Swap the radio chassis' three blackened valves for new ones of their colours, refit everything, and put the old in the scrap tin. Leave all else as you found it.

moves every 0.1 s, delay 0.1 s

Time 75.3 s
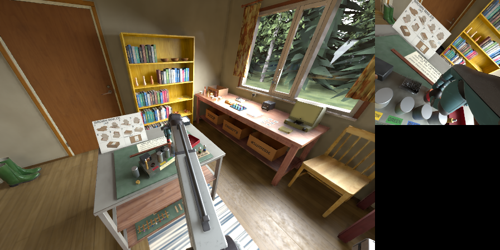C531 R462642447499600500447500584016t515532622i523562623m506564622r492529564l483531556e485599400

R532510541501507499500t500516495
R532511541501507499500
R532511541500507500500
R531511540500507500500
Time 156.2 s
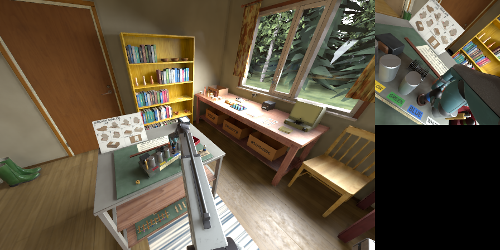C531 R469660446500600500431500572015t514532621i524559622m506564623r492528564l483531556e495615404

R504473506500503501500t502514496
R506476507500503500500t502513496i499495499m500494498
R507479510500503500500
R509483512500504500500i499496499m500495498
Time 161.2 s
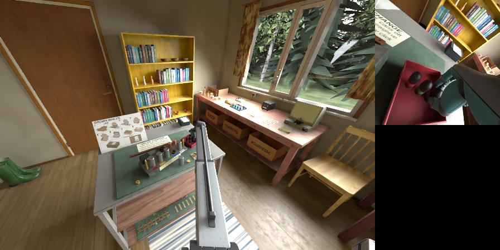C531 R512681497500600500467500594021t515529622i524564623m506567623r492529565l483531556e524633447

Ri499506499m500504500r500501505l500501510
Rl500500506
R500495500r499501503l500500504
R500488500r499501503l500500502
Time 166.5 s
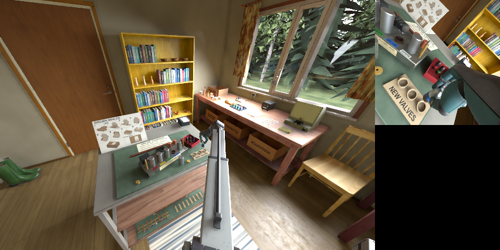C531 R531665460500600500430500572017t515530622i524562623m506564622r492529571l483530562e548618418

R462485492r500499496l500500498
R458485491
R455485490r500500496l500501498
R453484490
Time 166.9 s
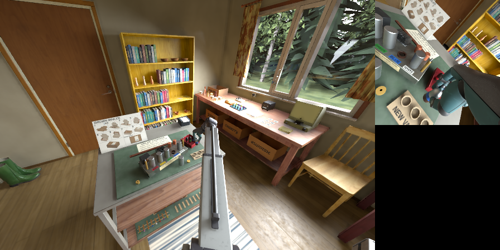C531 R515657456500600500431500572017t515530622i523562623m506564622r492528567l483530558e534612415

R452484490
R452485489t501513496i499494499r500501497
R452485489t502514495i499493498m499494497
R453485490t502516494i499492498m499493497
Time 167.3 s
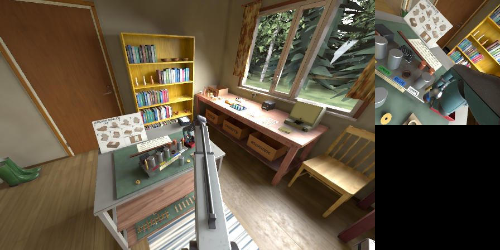C531 R495650452500600500431500572017t515531622i523562623m507564623r492529565l483531556e517606410

R456486491t502516495
R460489491t502515495
R467497493t501510497i499494499m500496499
R476504495
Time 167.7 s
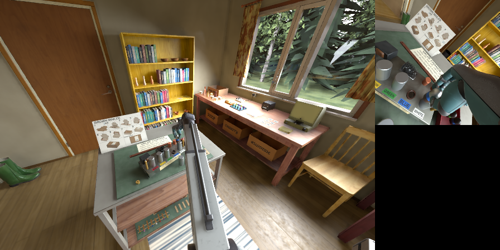C531 R476643447500600500431501572017t515531621i524562623m506563622r492529564l483531556e501600406

R486510497
R494512499m500495498
R499509500
hold
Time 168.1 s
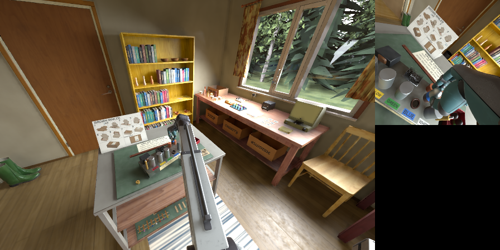C531 R469646446500600500431500572017t515531622i524562623m506564623r492529564l483531556e495603405

hold
R500501501
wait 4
R501501501
hold
R500502501
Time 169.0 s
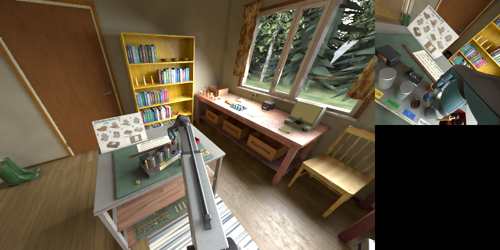C531 R469647446500600500431500572017t515531622i524562623m506564622r492529564l483531556e495603405

hold
R500504501
R500509500
R499518500
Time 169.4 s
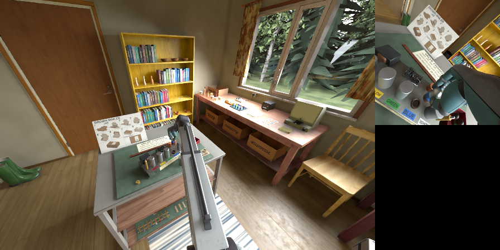C531 R469647446500600500431500572017t515531622i524562623m506564622r492529564l483531556e495604405

R499528500
R500534500
R500534500
R500529500
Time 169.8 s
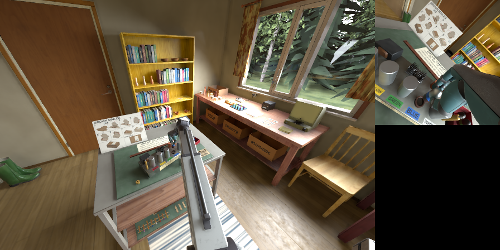C531 R469658446500600499431500572017t515531622i524562623m506564622r492529564l483531556e495613404

R500522500
R500515500
R500511501
R500507501
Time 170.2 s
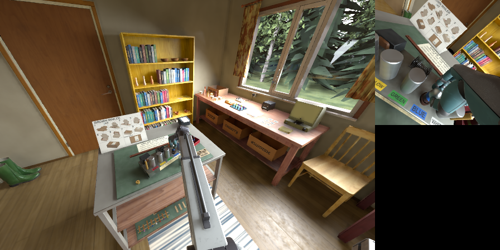C531 R469667445500600499431500572017t515531622i524562623m506564622r492529564l483531556e495621404

R500504500
Rt501512496i499493498m500495498
Rt501514495m500494498
Rt501515495i498491498m500493498
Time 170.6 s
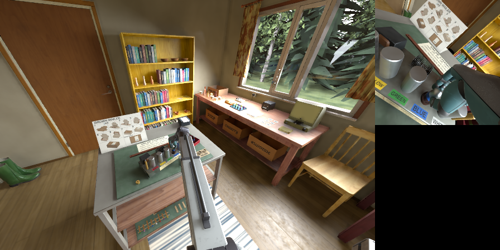C531 R469669446500600500431500572017t515531622i524562623m506563622r492529564l483531556e495622404

R500503501t502523491i498487497m500489496r499500499l501500502
R500504501t503528487i497484495m500486494
R500505500t504530487i497483495m499485494
R500506500r500500499l500500501
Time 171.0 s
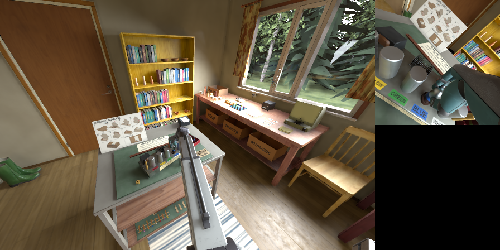C531 R469669446500600500431500572016t514531621i524561623m506563622r492529564l483531556e495622404

R500508500
R500511500t505531486
R500514501
R500516501
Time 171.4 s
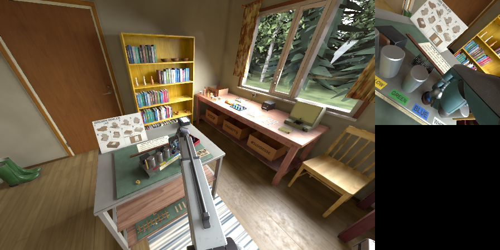C531 R469670446500600500431500572015t514531622i523560622m505562622r492529564l483531557e495623404

R500515501
hold
R500512500
R500508500
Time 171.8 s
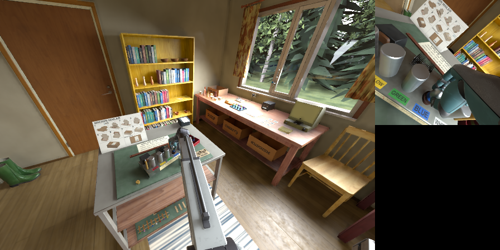C530 R468671447500600500431499572015t514531621i523560622m505562622r492529564l483531557e495625405

R501504500
R501500500
R500498500500500500500
hold
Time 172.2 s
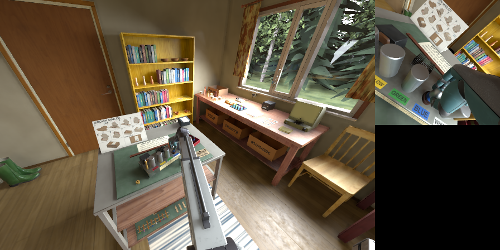C531 R469671446500600500431500572015t514531622i523560622m505562622r492529564l483531557e495623404

hold
Rt503524490i499488497m500489495
R500499500500499500500t501508497i500496499m500496498r500500499
Rt500499500i500501500m500501500r500500499
Rr499500500
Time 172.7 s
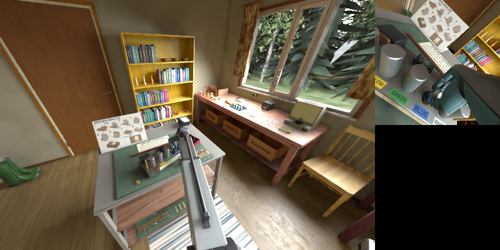C531 R469670445500600500430500571017t514530622i523561623m505563623r492529564l483531557e495623404

Ri499501500m500501500r499500500
Rt500500499r500500499
Rt500498500i499502500m500503500r500500499
Rt500494500i500507500m500507500r500500503l500500504
Rt501492500i501513500m501510500r500501506
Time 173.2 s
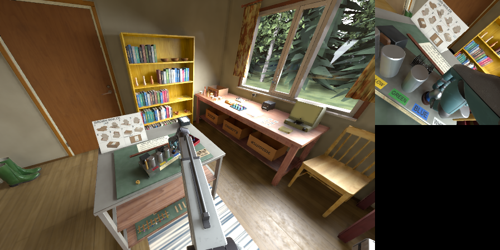C531 R469670446500600500430500571021t514528622i522563623m505565623r492529565l483531557e495623404

R500501501t501494500i501509500m501507500l500500509
R500496501m501503500l500499507
R501490500i501500500m501500500r499501503l500501508
R501483500t500501500r499501503l500501506
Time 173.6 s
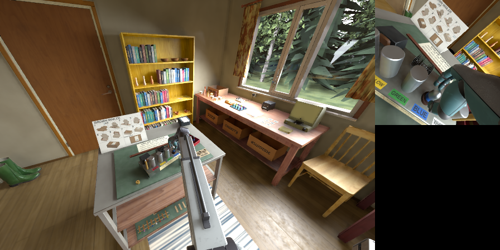C531 R469669446500600500430500571038t515521622i523574623m506574623r492530571l482531564e495622404

R501479499t500499500i500501500m501501500r499501503l500502504
R504482496t500496500i500505500m500505500r500501503
R508486492t500492500i500508500m500508500l501501502
R512493487r500500502
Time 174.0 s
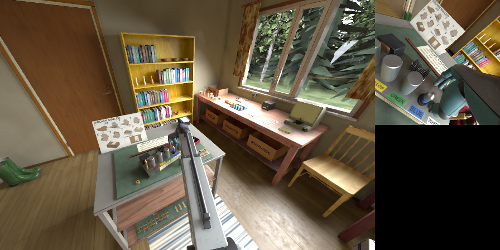C531 R470660445500600500430500571040t515520622i523575623m506575623r491531576l481532569e496615403

R515500482
R519507477500501500500
R523512474
R524515473
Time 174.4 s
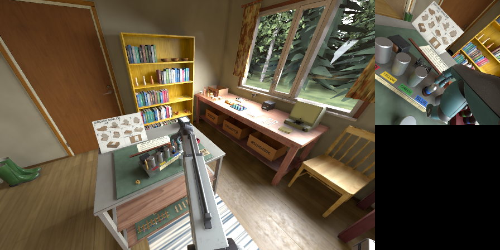C531 R476659437500600500430500572053t515514622i524581623m506582623r491532578l482532570e502614395

R522516474
R516515482
R508512491
R503508497
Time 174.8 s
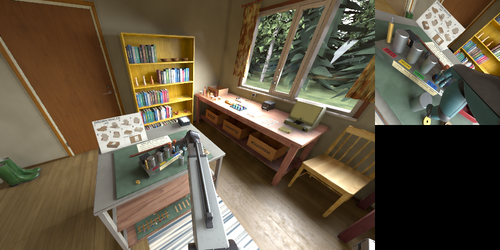C531 R485665426500600501431499572053t515513622i524582623m506582623r491532578l482532570e509619384

hold
hold
hold
R499507501
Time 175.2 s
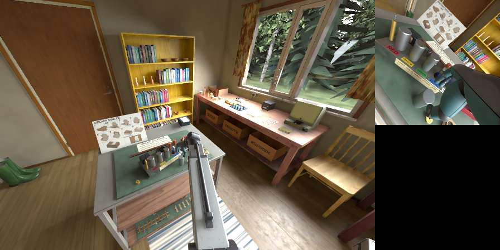C531 R486667425500600500431500572053t515513622i524582623m506582623r491532578l482532570e510621383

R499513500
R499519500
R499522500t500501500i500499500m500498500
R500520500t500504500i500496500m500495500
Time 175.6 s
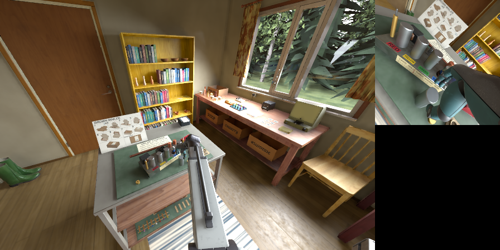C531 R486673425500600500431500572053t515514622i524582623m506582623r491532578l482532570e510624383

R500514501m500495500
R500509501t500504500i500496500m500495500
Ri500496500m500495500
Ri500495500m500495500
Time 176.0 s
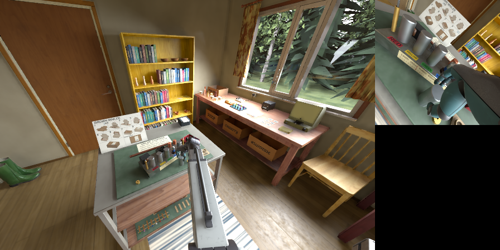C531 R486678425500600500431500572044t515517622i524577623m506576623r491532578l482532570e510629383

Rt500502500i500494500m500495500
Rt500502500i500494500m500495500
Rt500504500i500494500m500495500
Rt500499500i500494500m500499500
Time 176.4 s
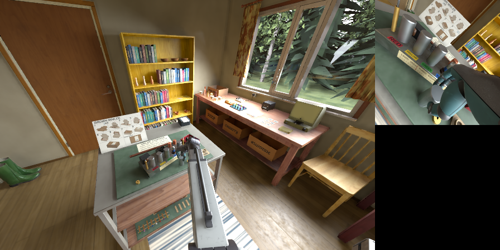C531 R486677425500600500431500572037t515519622i524570623m506571623r491532578l482532570e510629383

Rt500502500i500497500m500498500
Rt501510498i499496499m500495498r500499499l501500499
Rt502518496i499493498m500492497r500499496l501499496
Rl502499496
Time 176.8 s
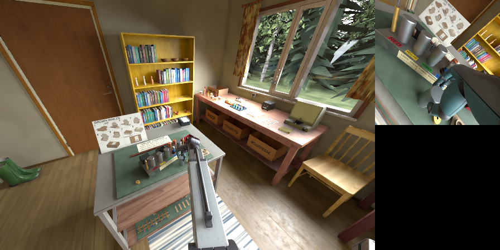C531 R486677425500600500431500572035t515519622i524568623m506569623r491531577l482532570e510629383

Ri499492499m500492498r500499496l502499496
Rr500499496l502500496
Rr500499496l501500496
R500497500r500499496l501499496
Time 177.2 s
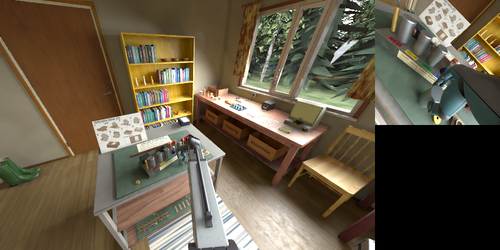C531 R486677425500600500431500572034t515520622i524568623m507569623r492530573l483531564e510629383

R500490501i499492498r500499496l501500496
R499482502r500499496
R497476504m499492497r500499496l500500497
R494472507r500499496l500500498
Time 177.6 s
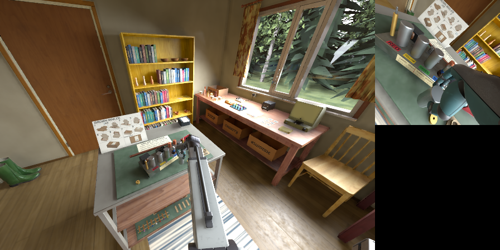C531 R485671425500600500431500572034t515520622i524568623m507569623r492529569l484531559e509625383

R492472509
R490473512r500500497l500501499
R488474515
R486474518
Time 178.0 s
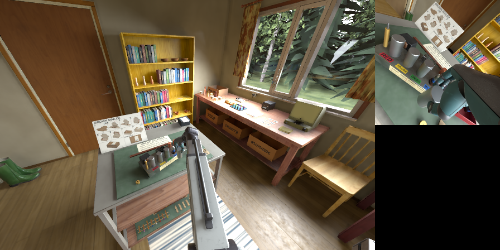C531 R482658430500600500431500572034t515520622i524568623m506568623r492528566l483531557e507615387

R484474521t501516497r500501498
R481474524
R479476525
R481480523
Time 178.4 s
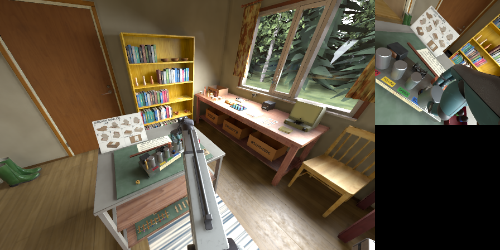C531 R474646439500600500431500572034t515520622i524568623m506568623r492529564l483531556e501604396

R485488519
R491498512
R496506506
hold
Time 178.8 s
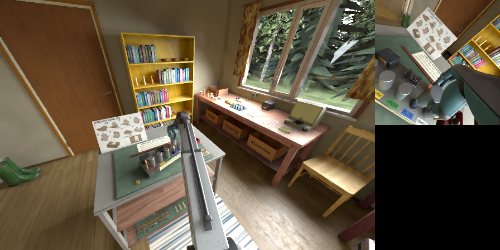C531 R469642445500600500431500572034t515520622i524568623m506568623r492529564l483531556e495599404

R500503501
hold
hold
R499507501
R499514501
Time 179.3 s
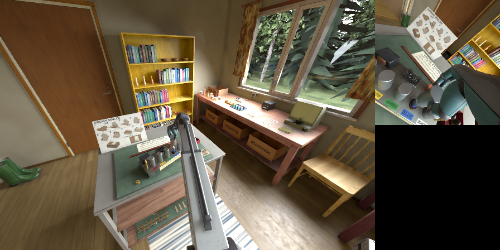C531 R469643446500600500431500572034t515520622i524568623m506568623r492529564l483531556e495600405

R499522501
R500528501
R500532501
R500532500
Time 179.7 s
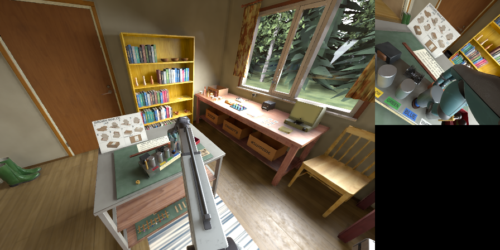C531 R469653446500600500431500572034t515520622i524568623m506568623r492529564l483531556e495607405

R500526500t500517496
R500519500t500516496m500493498
R500514501
R500510501t502516496
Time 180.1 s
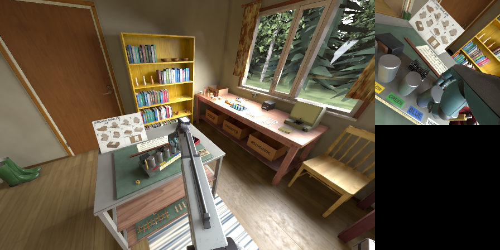C531 R469663446500600500431500572034t514520622i524568623m506569623r492529564l483531556e495616404

R500506500
R500503500
hold
hold
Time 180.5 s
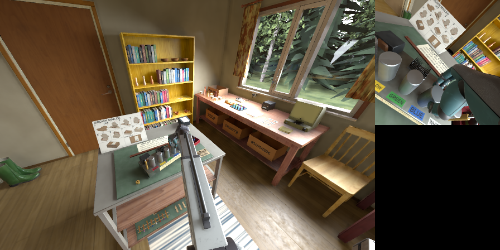C531 R469664446500600500431500572034t514520622i524568623m506569623r492529564l483531556e495618404

R500502501t503523493i498489498m500488496l501500501
R500503501t504530489i498485496m499484494
R500504500t504531489i498484496
R500505500i498483496m499483494
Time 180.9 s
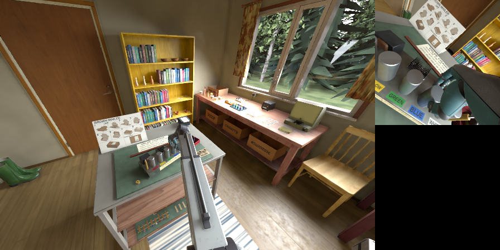C531 R469665446500600500431500572032t515521622i524568623m506569623r492529564l483531557e495619404

R500508500
R500510501t503532488i497482495m500482493
R500514501t504536486i497479494m500480492
R500517501t505539483i497477493m499478490
